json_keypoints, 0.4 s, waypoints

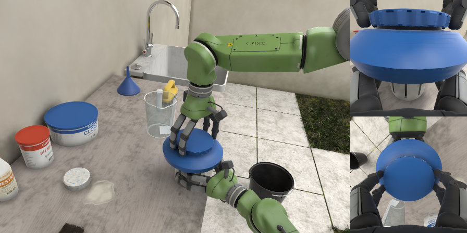R 569 195 152, -1 -1 -100, -18 98 0, 105, tips 18 -60 147, 18 61 147, -18 63 147, -18 -62 147. L 564 194 66, 98 17 -5, 17 -99 0, 85, tips 18 50 146, 18 -51 147, -18 -51 147, -18 50 146. Camera 99 567 608, 71 -45 -54, -51 -86 6
{"right": {"points": [569.7, 196.0, 272.5, 580.0, 133.6, 152.8, 558.0, 257.1, 152.1], "thumb": [18.4, -60.5, 147.0], "index": [18.4, 60.9, 146.8], "middle": [-18.4, 62.9, 146.9], "ring": [-18.4, -61.6, 146.7]}, "left": {"points": [445.9, 173.8, 72.7, 573.0, 142.6, 66.5, 554.9, 246.2, 66.4], "thumb": [18.4, 50.3, 146.5], "index": [18.4, -50.8, 146.6], "middle": [-18.4, -50.6, 146.7], "ring": [-18.4, 50.2, 146.4]}}

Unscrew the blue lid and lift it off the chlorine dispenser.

{"right": {"points": [569.9, 195.6, 272.6, 577.6, 159.0, 152.6, 560.5, 231.9, 152.6], "thumb": [18.4, -33.5, 146.4], "index": [18.4, 22.7, 145.4], "middle": [-18.4, 23.5, 145.9], "ring": [-18.4, -22.7, 145.3]}, "left": {"points": [445.6, 173.9, 72.9, 571.4, 150.0, 66.7, 556.0, 238.8, 66.6], "thumb": [18.4, 6.6, 136.2], "index": [18.4, 12.4, 123.7], "middle": [-18.4, 12.6, 123.7], "ring": [-18.4, -12.9, 123.7]}}
